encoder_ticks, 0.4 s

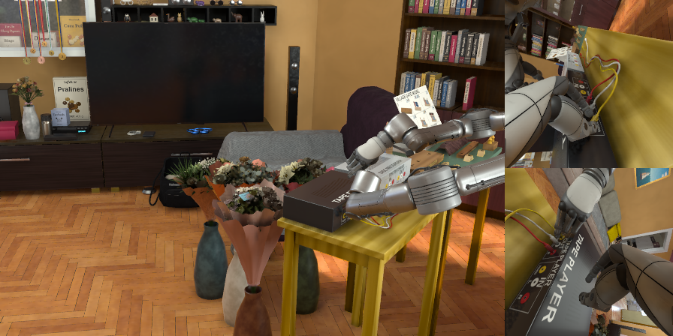R joints 66 28 -68 90 38 -50 -4, 757 51 143, 55 -13 -82, 24 97 1, 11, tips 15 31 134, 17 70 135, 7 47 81, -11 43 71. L joints 55 59 -79 82 -43 21 67, 695 186 53, 55 -11 -82, 4 99 -11, 4, tips 16 -36 134, 17 -65 136, 7 -48 67, -11 -47 61. Torso joints 706. Base. Camera 9 1738 795, 54 -77 -33, -82 -58 1
2795,2366,1280,3076,2484,1477,2000,11,15,31,134,17,70,135,7,47,81,-11,43,71,2669,2716,1154,2986,1553,2288,2815,4,16,-36,134,17,-65,136,7,-48,67,-11,-47,61,706,0,0,2048

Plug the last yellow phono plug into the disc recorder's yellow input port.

2719,2413,1313,3214,2326,1285,2200,11,16,31,134,16,70,135,7,47,80,-11,43,71,2792,2717,1064,3032,1515,2252,2945,7,16,-34,135,16,-68,135,7,-47,74,-11,-43,70,706,0,0,2048
